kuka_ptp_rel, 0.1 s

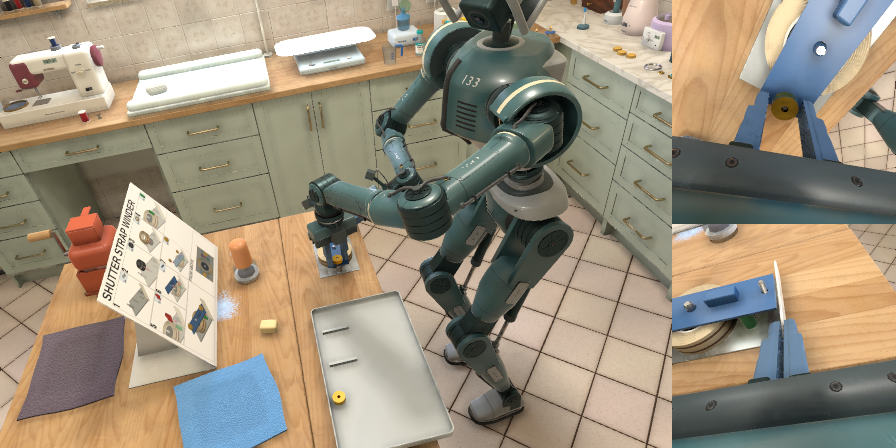R joints 33 26 -87 114 -29 -87 -91, 423 -50 23, 89 0 -45, 0 -100 0, 3. L joints 81 29 -100 89 -97 76 -11, 480 112 48, 0 0 -100, -96 -29 0, 31. Torso joints 420. Base. Camera 548 1052 880, -7 -79 -61, -98 18 -13

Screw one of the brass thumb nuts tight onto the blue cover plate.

R: GRIP(0.0)
L: PTP_REL {A1 0.23, A2 -0.02, A3 -0.31, A4 -0.01, A5 0.23, A6 -0.21, A7 12.91}
